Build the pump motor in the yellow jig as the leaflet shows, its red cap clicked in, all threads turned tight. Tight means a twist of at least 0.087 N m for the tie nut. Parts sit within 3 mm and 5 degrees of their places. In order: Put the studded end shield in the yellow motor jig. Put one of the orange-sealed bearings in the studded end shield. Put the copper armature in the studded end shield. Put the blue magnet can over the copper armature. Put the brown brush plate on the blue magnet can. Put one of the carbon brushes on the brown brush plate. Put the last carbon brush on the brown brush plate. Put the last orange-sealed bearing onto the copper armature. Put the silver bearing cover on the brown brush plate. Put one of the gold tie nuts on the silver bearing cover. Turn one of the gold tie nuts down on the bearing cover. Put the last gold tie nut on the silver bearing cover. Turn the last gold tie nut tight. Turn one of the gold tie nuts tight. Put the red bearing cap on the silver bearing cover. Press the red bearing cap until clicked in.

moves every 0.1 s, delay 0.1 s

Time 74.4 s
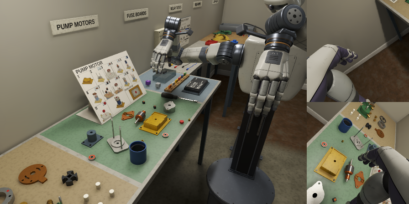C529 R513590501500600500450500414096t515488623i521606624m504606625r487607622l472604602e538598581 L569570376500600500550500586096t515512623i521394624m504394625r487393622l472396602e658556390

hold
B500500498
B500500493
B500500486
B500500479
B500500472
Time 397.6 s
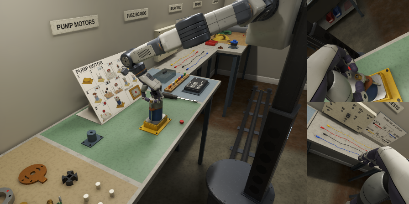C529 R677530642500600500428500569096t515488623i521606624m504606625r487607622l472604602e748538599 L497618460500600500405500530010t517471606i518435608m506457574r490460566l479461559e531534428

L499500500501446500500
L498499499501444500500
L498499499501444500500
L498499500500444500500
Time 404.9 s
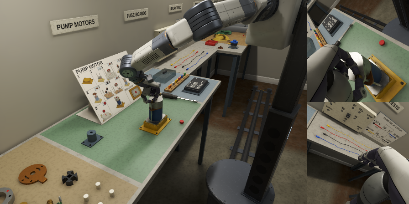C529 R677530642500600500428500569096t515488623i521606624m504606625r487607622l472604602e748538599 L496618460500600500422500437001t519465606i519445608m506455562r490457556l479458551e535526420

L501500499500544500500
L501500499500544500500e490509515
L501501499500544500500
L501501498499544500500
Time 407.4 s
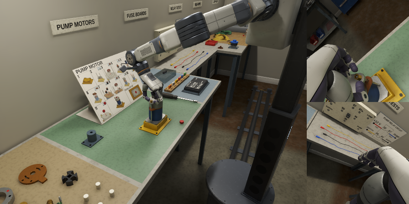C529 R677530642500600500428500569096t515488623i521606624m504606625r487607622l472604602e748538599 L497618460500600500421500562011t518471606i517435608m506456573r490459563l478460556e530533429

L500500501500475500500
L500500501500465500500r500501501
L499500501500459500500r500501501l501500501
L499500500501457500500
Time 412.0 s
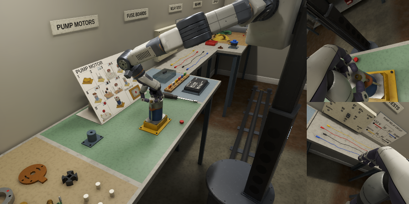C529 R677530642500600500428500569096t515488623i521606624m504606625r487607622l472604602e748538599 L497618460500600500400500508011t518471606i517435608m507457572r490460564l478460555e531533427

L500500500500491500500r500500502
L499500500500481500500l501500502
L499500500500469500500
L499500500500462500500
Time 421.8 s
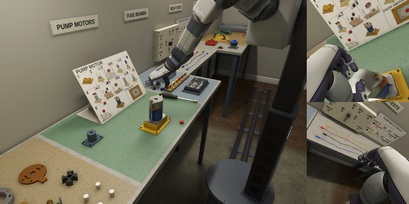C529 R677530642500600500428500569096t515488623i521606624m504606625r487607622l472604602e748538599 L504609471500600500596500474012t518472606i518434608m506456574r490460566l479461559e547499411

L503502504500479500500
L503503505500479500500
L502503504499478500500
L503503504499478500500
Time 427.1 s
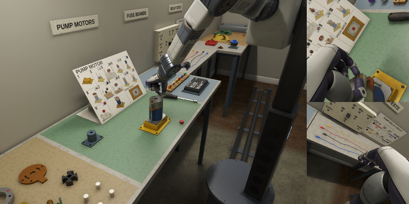C529 R677530642500600500428500569096t515488623i521606624m504606625r487607622l472604602e748538599 L506618477500600500543500410000t518465606i519444608m506455563r490458556l478458551e543505414

L501501501501544499500
L502501501500544499500
L502501501500544499500
L503501500500544500500
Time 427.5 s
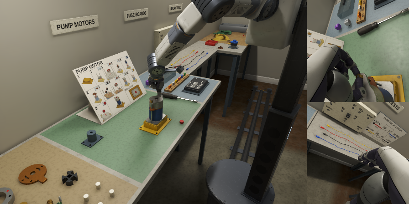C529 R677530642500600500428500569096t515488623i521606624m504606625r487607622l472604602e748538599 L506618478499600500487500401000t519465606i519444608m506455563r490458556l478458551e540509415

L503501500500544500500
L503501500499544500500
L502502500499544500500
L502502499499544500500
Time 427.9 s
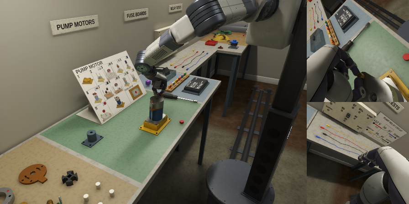C529 R677530642500600500428500569096t515488623i521606624m504606625r487607622l472604602e748538599 L507618478499600500435500424000t518463606i519444608m506455563r490458556l478458551e537521418

L502502498500544500500e489529518
L502502498500544500500t501488493i503515490r500499499
L501502497499544500500
L501502497499544500500
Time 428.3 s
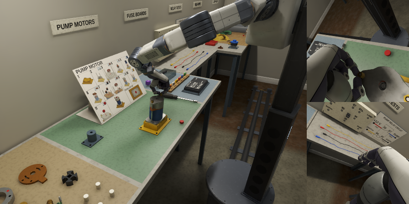C529 R678530643500600500428500569096t515488623i521606624m504606625r487607622l472604602e748538599 L508618479500600501404500471000t516462605i519446607m506455563r490458556l478458551e534532424

L500502495499544500500
L500502496500544500500t503490495i502511494
L499502496500544500500
L499502496500539500500t501499503i499497502m500501511r500502511l501503509
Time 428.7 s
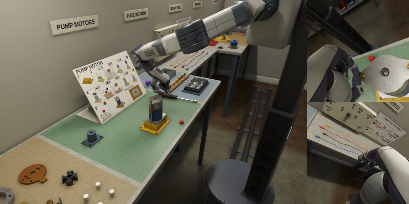C529 R678530643500600500428500569096t515488623i521606624m504606625r487607622l472604602e748538599 L508618479500600500404500527000t517459604i520449606m506455563r490457556l478458551e531539430

L498502495500530500500t501498503
L498502496500519500500
Lt502498498i501505498m500500502r500500502l500500501
Lt503492494i502511495m500500497r500500497l501500498
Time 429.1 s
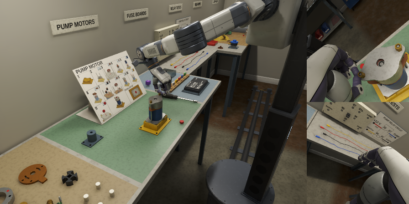C529 R678530643500600500428500569096t515488623i521606624m504606625r487607622l472604602e748538599 L509617478500600500420500560000t516458606i519446607m506457573r490459566l479461560e530541433

Lt503488491i503515491
Lm500500497r500500497l501499497
Lm500500498r500500498l501500498
Lt503493495i502507495m500500499r500500499l500500499
Lt502504499i499495499m500500502r500500502l500500502
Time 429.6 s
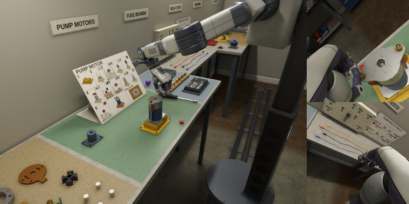C529 R678530642500600500428500569096t515488623i521606624m504606625r487607622l472604602e748538599 L509617478500600499421501561000t516458605i519449607m506457570r490459562l479461556e530541433

Lt501512502i498487501m500499504l500500503
Lt501513503i498485502
Lt502513504m500500502r500500502
Lt505510503m500500502l500500501
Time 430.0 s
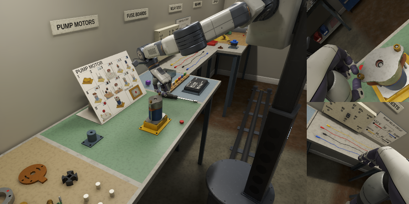C529 R678530642500600500428500569096t515488623i521606624m504606625r487607622l472604602e748538599 L509618478500600499421501561004t514466605i518438607m507456572r490460564l479461559e530541433

Lt504506500i500499500
Lt501500499i500501500
L501494501t499497499
L501488501
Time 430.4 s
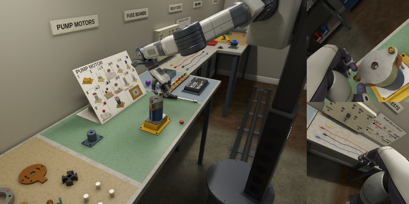C529 R677530642500600500428500569096t515488623i521606624m504606625r487607622l472604602e748538599 L508618477500600500420500560015t519475607i517433608m507456574r490460566l479461560e530541433

L501485501
L500487501
L500492500
hold
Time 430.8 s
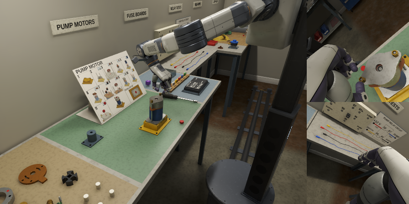C529 R677530642500600500428500569096t515488623i521606624m504606625r487607622l472604602e748538599 L508613478500600500420500560012t517472607i517434608m507456574r490460566l479461560e530539432

hold
hold
L500502500500498500500t500500499i500502499
L500503501500496500500t500495498i501506498m500500498r500500499l500500498
L500504501500494500500t500499499i500503499m500501500r500501500l501500500
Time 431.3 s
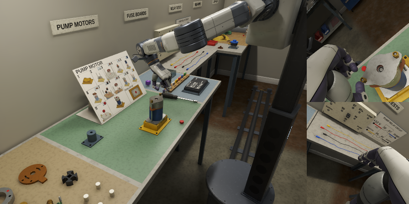C529 R677530642500600500428500569096t515488623i521606624m504606625r487607622l472604602e748538599 L508613477500600500419500559011t517472606i518435608m507456574r490460566l479461560e530538432

L500504501500494500500t501494498i501506498m500500498r500500498l500499498
L500505500500494500500t500501501i499498501m500500501r500500501l500500501
L500505500500494500500l500500501
L500504500500493500500
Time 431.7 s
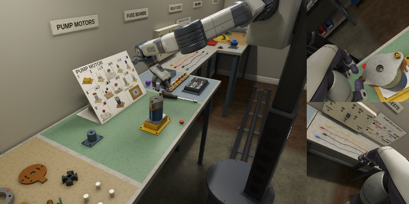C529 R677530642500600500428500569096t515488623i521606624m504606625r487607622l472604602e748538599 L508614478500600500415500553006t518468605i518439607m507456573r490460565l478461559e530539432

L500504501500493500500
L500504501500493500500i500499500
L500505501500494500500
L500504500500494500500
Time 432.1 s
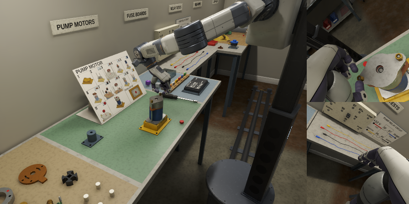C529 R677530642500600500428500569096t515488623i521606624m504606625r487607622l472604602e748538599 L508616478500600500411500545009t517470606i518436608m507456574r490460566l479461560e530539432

L500504500500494500500
L500504500501494500500
L500504501501495500500
L500502500500497500500
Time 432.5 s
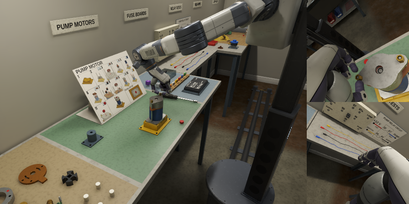C529 R677530642500600500428500569096t515488623i521606624m504606625r487607622l472604602e748538599 L508618478500600500407500538009t517470606i518436608m507456574r490460566l479461560e530540432

hold
L500500500
hold
hold
Lt500501500
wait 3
L500499500500496500500
